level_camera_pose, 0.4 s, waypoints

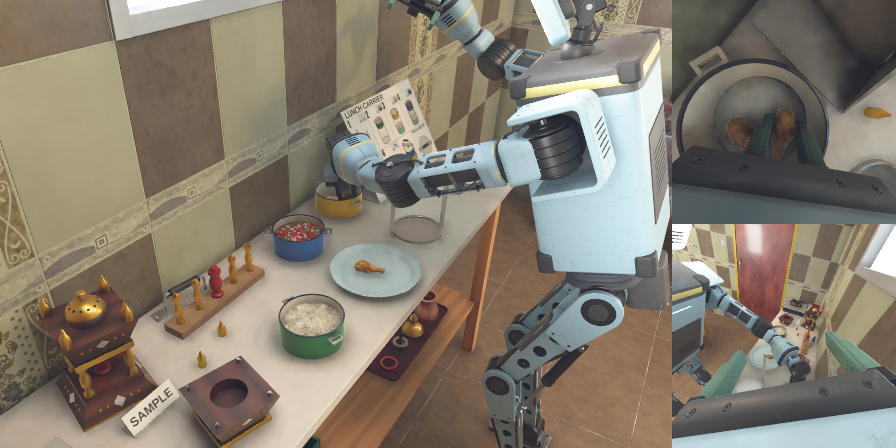R 202 299 1569, -33 27 -91, -89 -40 21, 110. L 38 810 1480, 11 95 30, 99 -9 -9, 32. Base. Camera 846, 0 52 85, 100 0 0
R551575642467527409411460521110 L510703620511595530599491491032 B500500500

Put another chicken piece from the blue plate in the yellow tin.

L510705620511595530599491491031
